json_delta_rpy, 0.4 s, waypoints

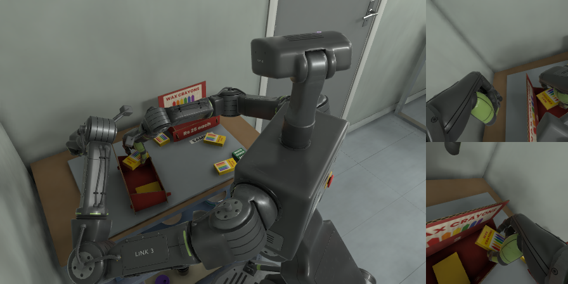R 545 14 102, 1 6 -100, 100 -5 1, 28, tips 15 17 124, 15 75 125, 6 45 63, -10 42 57, -22 42 51. L 558 151 227, 13 -13 -98, -99 5 -14, 0, tips 21 -44 80, 17 -47 124, 6 -44 74, -10 -40 66, -22 -38 60. Base. Camera -108 555 902, 39 -63 -67, -85 -53 0

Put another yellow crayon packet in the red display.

{"right": {"position": {"x": -15.7, "y": 16.7, "z": -63.0}, "rotation": {"roll": -0.3, "pitch": 0.5, "yaw": -0.5}, "grip": 0.13, "thumb": {"thumb_x": 0.4, "thumb_y": 11.6, "thumb_z": -2.3}, "index": {"index_x": 1.2, "index_y": -11.9, "index_z": -1.9}, "middle": {"middle_x": 0.0, "middle_y": 0.1, "middle_z": 0.0}, "ring": {"ring_x": -0.1, "ring_y": 0.2, "ring_z": -0.1}, "little": {"little_x": 0.6, "little_y": -0.8, "little_z": 0.5}}, "left": {"position": {"x": 0.4, "y": 0.0, "z": -0.2}, "thumb": {"thumb_x": 0.0, "thumb_y": -0.1, "thumb_z": 0.1}, "index": {"index_x": -0.2, "index_y": -0.6, "index_z": 1.0}, "middle": {"middle_x": 0.0, "middle_y": 0.0, "middle_z": -0.1}, "ring": {"ring_x": -0.1, "ring_y": 0.8, "ring_z": 0.7}, "little": {"little_x": 0.0, "little_y": 0.0, "little_z": -0.1}}, "base": {"forward": 0.1, "left": 0.1, "turn_left": 0.0}}
